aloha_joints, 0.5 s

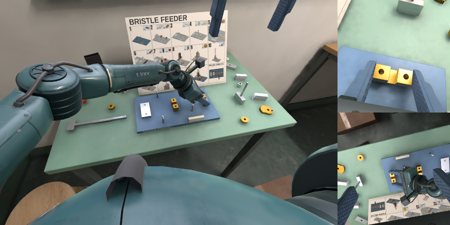R joints 150 46 -117 105 -47 99 -127, 359 -212 1157, 0 0 -100, 0 100 0, 110. L joints 85 -12 -109 52 -50 35 -47, 495 -246 839, 0 -71 -71, -100 0 0, 52. Torso joints 334. Base. Head -12 50. Camera 105 -16 1258, 63 -13 -77, -21 -98 0
[1.477, -0.201, -1.907, 0.909, -0.870, 0.616, -0.824, 0.47, 2.624, 0.800, -2.036, 1.840, -0.821, 1.733, -2.212, 1.00, 0.334, 0.000, 0.000, 0.000, -0.210, 0.871]

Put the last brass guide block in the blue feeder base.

[1.469, -0.205, -1.904, 0.897, -0.867, 0.622, -0.831, 0.58, 2.624, 0.800, -2.036, 1.840, -0.821, 1.733, -2.212, 1.00, 0.334, 0.000, 0.000, 0.000, -0.210, 0.871]
